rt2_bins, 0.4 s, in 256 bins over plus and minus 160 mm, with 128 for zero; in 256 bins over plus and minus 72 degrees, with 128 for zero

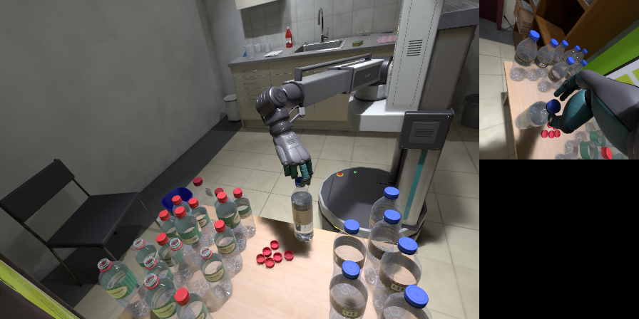R 210 773 980, 0 0 -100, -71 71 0, 37, tips 15 22 122, 24 73 123, 6 73 123, -9 31 78, -18 32 70. Camera 60 1276 1409, 47 -70 -54, -88 -44 -20

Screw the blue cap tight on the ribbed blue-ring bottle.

0 130 128 128 127 129 128 193 128 134 128 128 122 127 128 122 128 128 128 128 128 128 128
